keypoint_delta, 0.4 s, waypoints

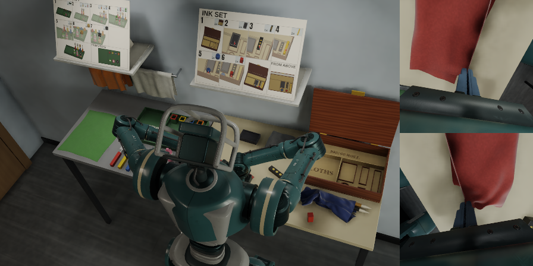R -34 1498 965, 1 100 4, 45 -4 89, 2. L -218 1498 1058, 2 100 4, -43 4 -90, 2. Base. Camera 1512, -11 75 65, 99 15 0

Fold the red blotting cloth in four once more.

R508473511498500504494501496 L501473512505499499501500491
